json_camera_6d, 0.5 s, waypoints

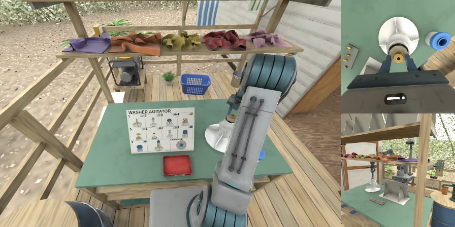R 376 9 797, -1 70 72, 70 52 -49, 39. Base. Camera 825, 0 -70 -71
{"arm": {"position": [0.376, 0.009, 0.797], "rotation": [0.714, -0.500, 0.490, 0.700, 0.515, -0.494], "gripper": 0.039}, "base": [0.000, 0.000, 0.000]}

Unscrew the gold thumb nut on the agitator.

{"arm": {"position": [0.377, 0.010, 0.797], "rotation": [0.998, -0.047, 0.051, 0.069, 0.719, -0.691], "gripper": 0.039}, "base": [0.000, 0.000, 0.000]}
